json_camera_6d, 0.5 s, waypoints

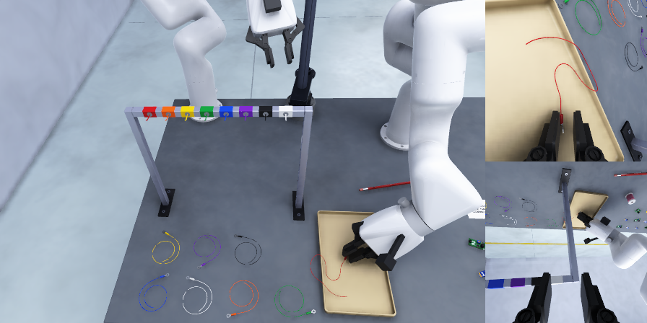R 81 -240 768, 21 97 8, 98 -21 -1, 32. L 264 211 810, -64 57 52, -70 -71 -7, 15. Camera 796, -6 -66 -75
{"right": {"position": [0.081, -0.240, 0.768], "rotation": [-0.004, -0.085, 0.996, 0.978, -0.206, -0.014], "gripper": 0.032}, "left": {"position": [0.264, 0.211, 0.810], "rotation": [-0.328, 0.406, -0.853, -0.695, -0.715, -0.073], "gripper": 0.015}}

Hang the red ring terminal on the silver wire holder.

{"right": {"position": [0.081, -0.240, 0.767], "rotation": [-0.004, -0.084, 0.996, 0.978, -0.206, -0.014], "gripper": 0.032}, "left": {"position": [0.258, 0.189, 0.800], "rotation": [-0.482, 0.118, -0.868, -0.808, -0.443, 0.389], "gripper": 0.026}}
